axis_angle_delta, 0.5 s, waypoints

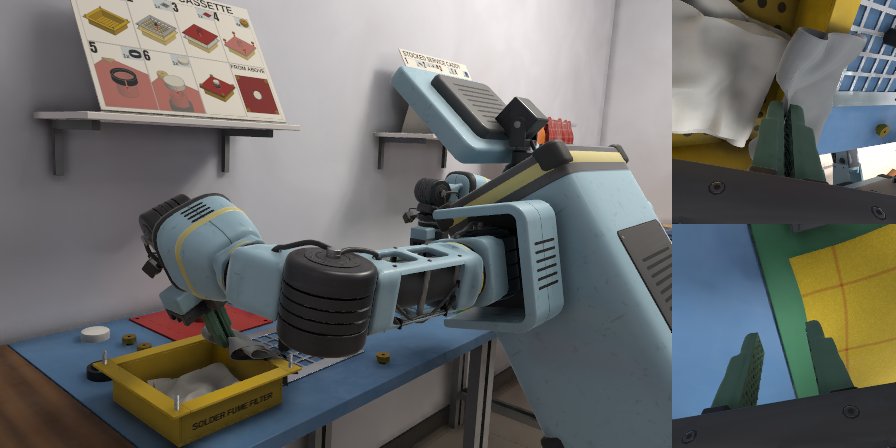R 459 -203 83, 0 -1 -100, 0 -100 1, 35. L 392 487 96, 0 -44 -90, 1 -90 44, 3. Base. Camera -293 997 410, 66 -74 -15, -74 -67 4

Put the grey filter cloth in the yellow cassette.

right position: 0.0 0.1 0.0; rotation: 1.00 0.07 0.06 0.4
left position: 0.0 5.4 -2.1; rotation: 1.00 0.05 0.06 3.5; gripper: 0.0
base: 0.0 0.0 0.0
